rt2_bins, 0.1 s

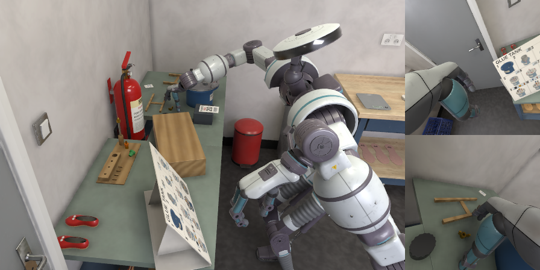R 637 -631 40, 7 -9 -99, 50 -86 11, 119, tips 21 -13 152, 34 130 154, 9 126 154. L 417 593 383, 0 0 -100, -97 -26 0, 40, tips 21 -27 153, 30 -88 155, 6 -88 154. Base. Camera 605 1150 1006, -7 -83 -56, -100 7 3

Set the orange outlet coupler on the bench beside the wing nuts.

0 128 128 128 128 128 128 0 128 128 128 128 128 128 128 128 128 128 128 128 128 128 128 168 128 128 128 128 128 128 128 128 128 128 128 128
